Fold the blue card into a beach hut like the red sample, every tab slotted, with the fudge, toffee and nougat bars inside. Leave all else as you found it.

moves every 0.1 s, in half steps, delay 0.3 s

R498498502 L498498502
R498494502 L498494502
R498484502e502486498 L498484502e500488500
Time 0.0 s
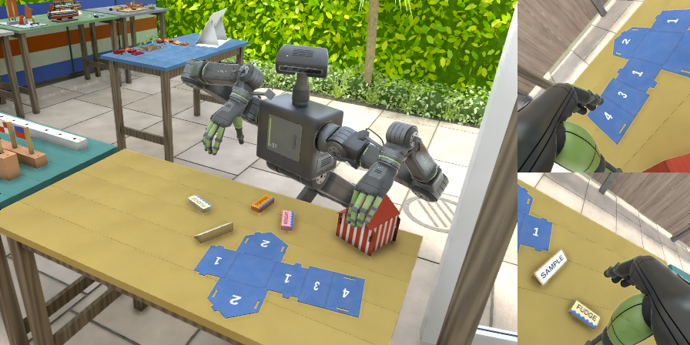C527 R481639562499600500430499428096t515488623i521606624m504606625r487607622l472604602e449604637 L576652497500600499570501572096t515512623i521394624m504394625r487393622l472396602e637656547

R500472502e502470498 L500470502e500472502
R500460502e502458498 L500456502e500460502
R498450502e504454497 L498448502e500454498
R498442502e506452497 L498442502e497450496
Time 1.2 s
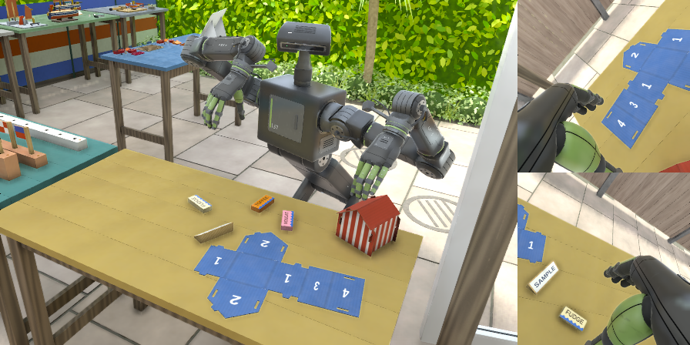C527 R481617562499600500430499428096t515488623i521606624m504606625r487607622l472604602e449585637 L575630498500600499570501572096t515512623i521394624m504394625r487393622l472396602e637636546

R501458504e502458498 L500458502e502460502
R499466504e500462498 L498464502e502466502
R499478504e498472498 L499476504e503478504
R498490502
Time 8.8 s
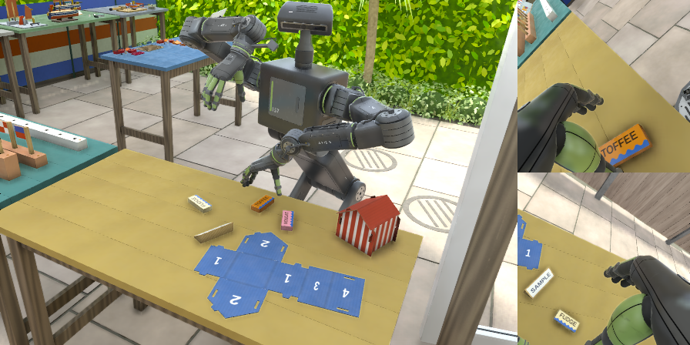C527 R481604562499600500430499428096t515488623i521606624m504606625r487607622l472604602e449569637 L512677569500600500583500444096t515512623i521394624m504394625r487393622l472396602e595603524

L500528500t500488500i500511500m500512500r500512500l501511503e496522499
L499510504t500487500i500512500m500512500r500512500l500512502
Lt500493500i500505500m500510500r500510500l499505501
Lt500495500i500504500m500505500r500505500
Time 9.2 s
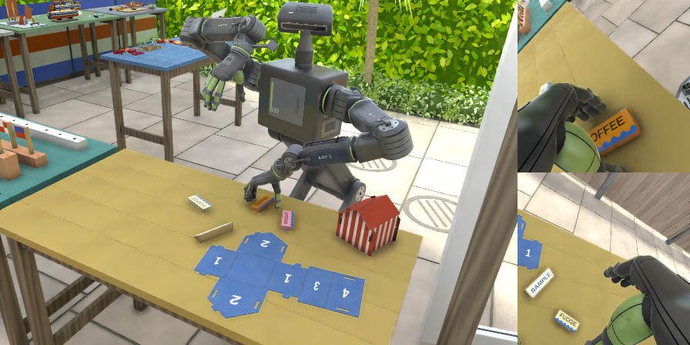C527 R481604562499600500430500428096t515488623i521606624m504606625r487607622l472604602e449569637 L513689567500600500584500445075t515498624i521409625m504407625r488407622l473407608e595611523

Lt500495500i500502500m500501500l500500499
Lt501481498i500510499m500504499
Lt500498500i500501500m500502500r500506500l500507500
L500498502t500499500i500504500m500504500r500505500l500504500
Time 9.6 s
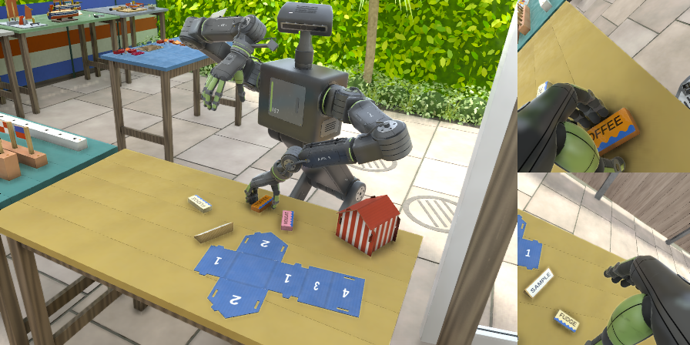C527 R481604562499600500430499428096t515488623i521606624m504606625r487607622l472604602e449569637 L513690567500600500584500445055t515488624i521418626m504419625r488418622l472415610e594612523

Lt499499500i500510500m500511500r500512500l500512500
Lt500491500i500512500m500512500r500511500l500511500
Lt500498500i500501500m500499500r500504500l500505500
Lt500494499i500500499m500498499r500501500l500501500
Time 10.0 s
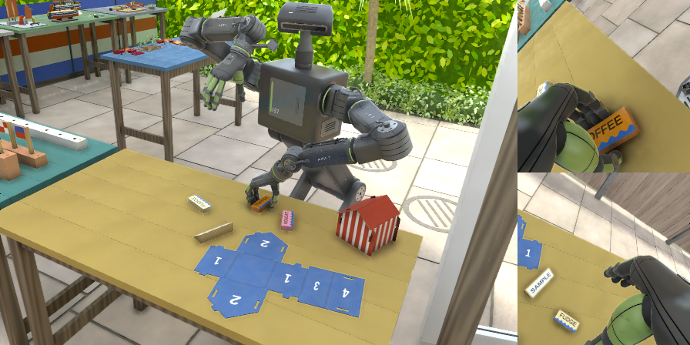C527 R481604562499600500430499428096t515488623i521606624m504606625r487607622l472604602e449569637 L513690567500600500584500445044t515482624i521423625m504422625r488423622l472421609e594612523

Lt501488497i500503498m500499499r500502499
Lt501487497i500506499m500503499
Lt500488498i500507499m500503500l500502500
Lm500503500
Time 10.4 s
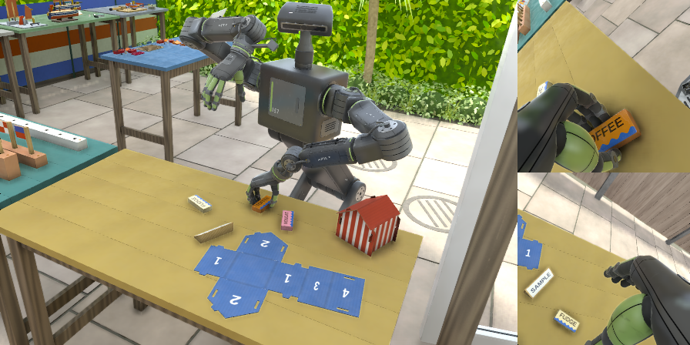C527 R481604562499600500430500428096t515488623i521606624m504606625r487607622l472604602e449569637 L513690567500600500584500445035t515477624i521429625m504427625r487429622l472429609e594612523

Lt500488498i500508499
Lm500503499l500502500
hold
R498502502t500505501i500495501m500494500r500494500l500496502 L500494502
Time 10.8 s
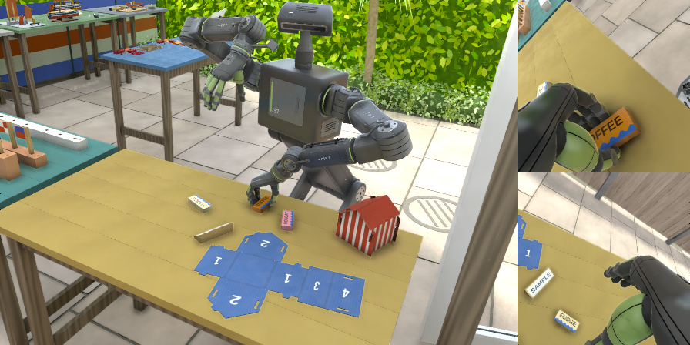C527 R481604562499600500430500428096t515488623i521606624m504606625r487607622l472604602e449569637 L513690567500600500584500445032t516475624i521429625m504429625r487430622l472431609e594612523

R492524503t500512501i500488501m500488500r500488500l500491505 L500474498
R484552502500502500500i500486501m500488500r500488500l500492504 L499454490
R478576503500504500500t500513500i500488500m500488500r500488500l501494503 L497458464500496500500
R474590502i500494500m500493500r500494500l501494502 L496474434500492500500
R472598502500504500500t500513501i500495500r500494500l500493502 L495486410500492500500
R472596502498504500500t500505500i500496500m500496500r500496500l500498501e474542500 L496492402500492500500
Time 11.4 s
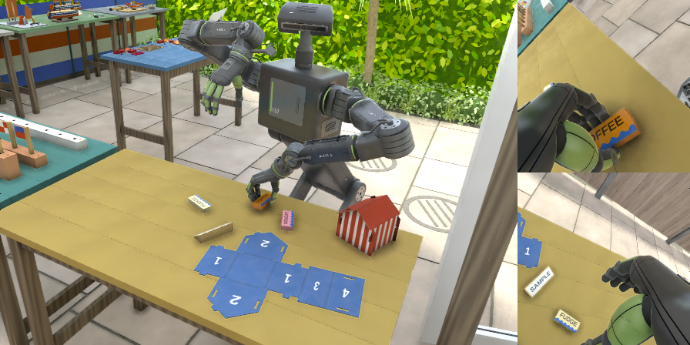C527 R480609562499600500430500429082t515498624i521594626m504596625r488596622l472597606e447572637 L513685566500600500584500445032t516476624i521429625m504429625r487430622l472432609e596610524

R472596502498504500500t500510500i500495500r500496500l500496501e476542501 L495494398500490500500
R472596502500504498500t502526495i500486499m500492499r500497500e479548497 L495494398498490498500
R472598504500504498500t500506500i500496500m500498500e479552497 L495494396498490498500
R472594502500504500500t500491500i500503500m500499500 L493492398498490500500t499487497m500502500
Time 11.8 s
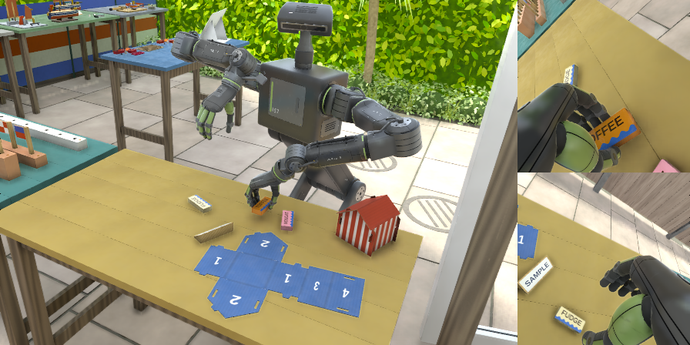C527 R474630562499600500428499431062t515510625i521586626m504589625r488588622l472590609e441582636 L513682548500600501587501450032t516476624i521429625m504429625r487430622l472432609e602610525

R472596502500504500500 L495494398498490500500
R472596502498504500500 L495494396500490500500
R472594502498504500500e490552497 L495494398500490500500e467504493
R474590502500504500500e493550495 L495494398498490500500e456502492
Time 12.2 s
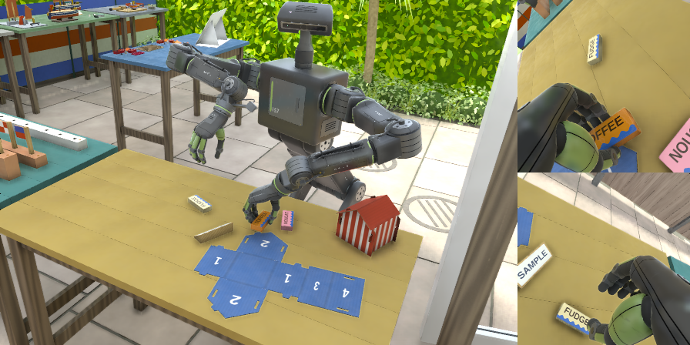C527 R468651562500600500426500433047t515520624i521580625m504584625r488585622l473587609e436592636 L511681525500600500590500457032t516476624i521429625m504429625r487430622l472432609e602611525

R480572501500504500500e495542497 L493492398498490498500
R486550502e498528498 L494492404498492498500
R492526503 L497494422498492500500
L498494444
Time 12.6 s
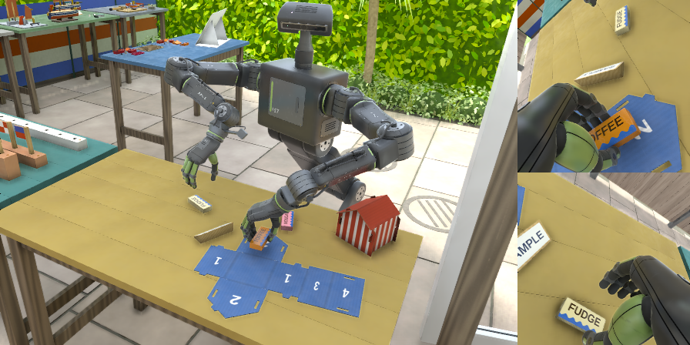C527 R463670561500600500424500435059t515510624i521584625m504584625r488585622l473587609e434604636 L511680505500600501593501463032t515476624i521429625m504429625r487430622l472432609e596612523

L500496474
R501498504 L499496494
L500496502
hold
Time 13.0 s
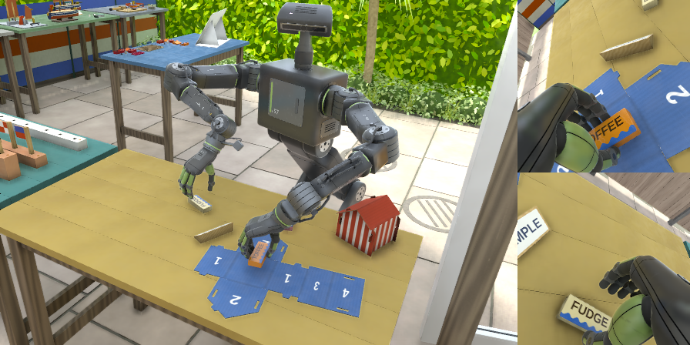C527 R460679561500600500424500436059t515510624i521584625m504584625r488585622l473587609e434608635 L510679485500600501595501468032t515476624i521429625m504429625r487430622l472432609e586615522

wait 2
R500496502 L500496502500498500500
R501494504
L501496504
hold
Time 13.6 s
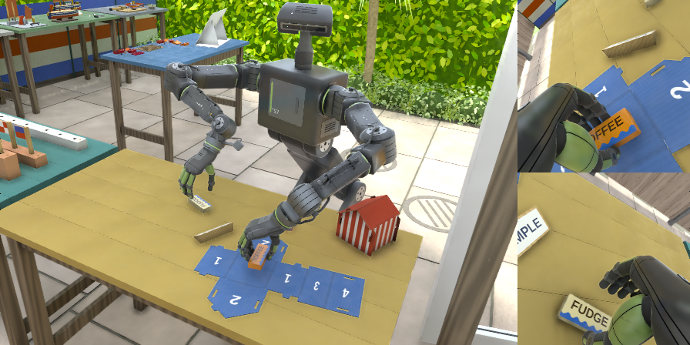C527 R460679561500600500423500436059t515510624i521584625m504584625r488585622l473587609e434608635 L510679484500600500595500468032t515476624i521429625m504429625r487430622l472432609e585615522

hold
hold
L506514499
L512532496
L512544498
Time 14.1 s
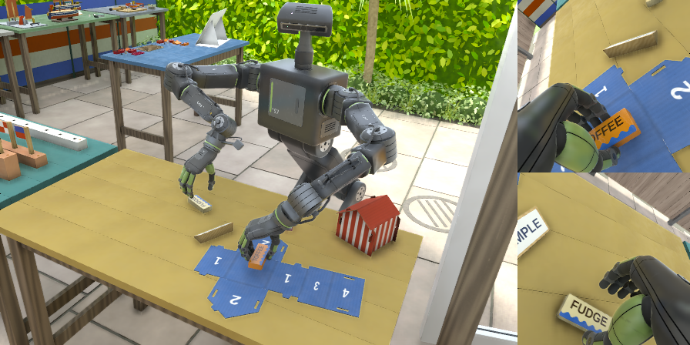C527 R460679562500600500423500436059t515510624i521584625m504584625r488585622l473587609e433608636 L510679484500600500595500469032t515476624i521429625m504429625r487430622l472432609e585615522

L504542501i499508498m500503499r501502500
L500528502
L500510502
hold
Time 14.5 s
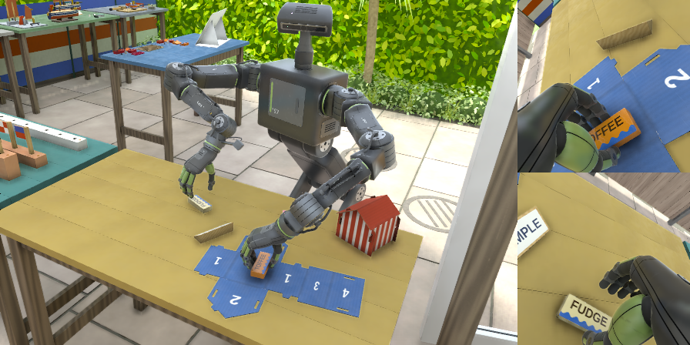C527 R460679562500600500423500436059t515510624i521584625m504584625r488585622l473587609e433608636 L512687483500600500595500469032t515476624i521429625m504429625r487430622l472432609e585618522

L501500504e494498499
Le492494499
hold
hold
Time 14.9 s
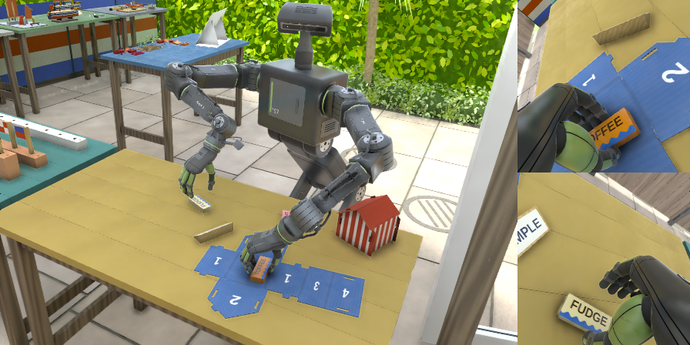C527 R460679562500600500423500436059t515510624i521584625m504584625r488585622l473587609e433608636 L512689483500600500595500469031t515476624i520429625m504429625r488429622l472432609e584621522

Lt500490498i500506499
Lt500497500i500502500m500501500r500501500
Lt500501500i500499500m500499500r500499500l500499500
Lt500503500i500497500m500496500r500496500l500496500
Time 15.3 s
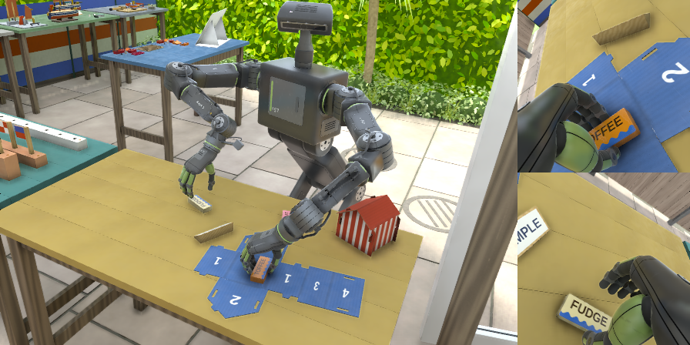C527 R460679562500600500423500436059t515510624i521584625m504584625r488585622l473587609e434607635 L512689483500600500595500469032t515476624i520429625m504429625r488430622l472432609e584619522

Lt500505500i500495500m500494500r500494500l500494500
Lt500515500i500485500m500487500r500487500l500482500
Lt500517500i500483500m500490501
Lt501515499i500484499
Lt500503500i501490499m500498500
Lt500498500i500502500
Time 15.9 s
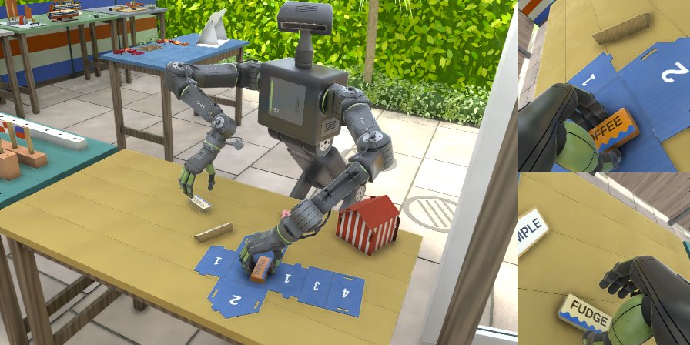C527 R460679562500600500423500436059t515510624i521584625m504584625r488585622l473587609e434607635 L512689483500600500595500469039t515480624i521426625m504424625r488425622l472427610e584620522

L501494504t500496500i500506501m500497500
L501476506i500507501
L503456510m500499500
L511454531500498500500
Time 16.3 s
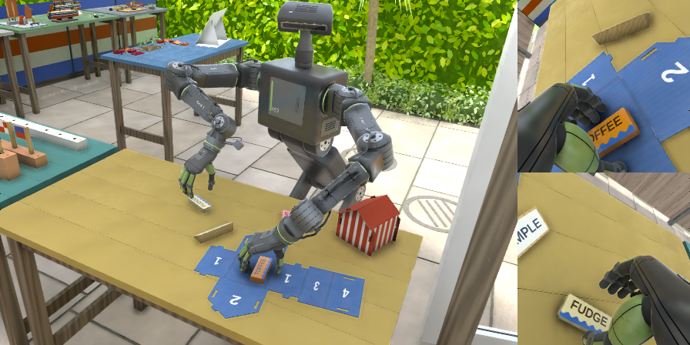C527 R460679562500600500424500436059t515510624i521584625m504584625r488585622l473587609e434607635 L512689483500600500595500469066t515493624i521409625m504417625r488415622l472413609e584620522

L519468558500494500500m500501500
L526480579500492500500
L529486591500492500500
Re502502498 L532488594500492500500e572482522
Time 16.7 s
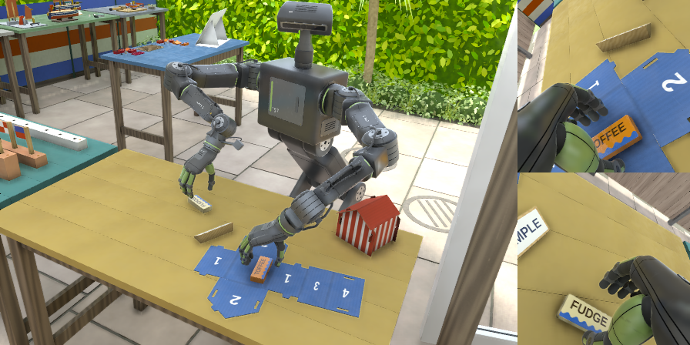C527 R460679562500600500423500436059t515510624i521584625m504584625r488585622l473587609e434607635 L512683485500600500595500470061t515491624i521415626m504415625r488415622l472413609e589616522

L530490597500490500500e568484524
L531490599500490500500e562494525
L530488597502492500500e559496528
L530490597502492500500
